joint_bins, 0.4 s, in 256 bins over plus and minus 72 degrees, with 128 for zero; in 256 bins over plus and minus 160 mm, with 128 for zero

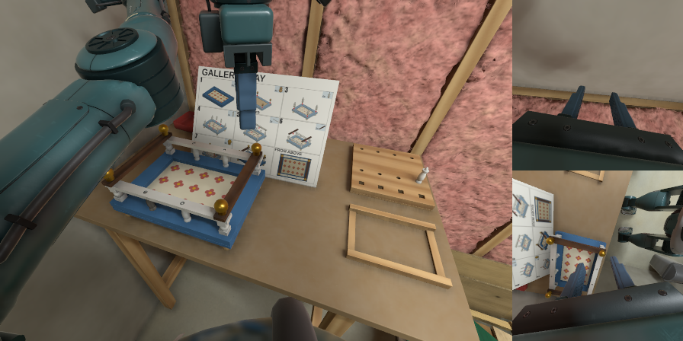R joints 137 -1 -110 75 -39 88 -39, 399 62 339, 0 0 -100, -97 -26 0, 46. L joints 104 -14 94 40 -144 -13 -53, 788 416 444, 81 59 0, 7 -9 99, 46. Torso joints 386. Base. Head 7 41. Camera 113 11 482, 75 10 -66, 13 -99 0

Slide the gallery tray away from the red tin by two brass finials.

131 124 122 130 134 121 155 106 104 141 66 121 121 146 133 106 128 128 128 128 128 128
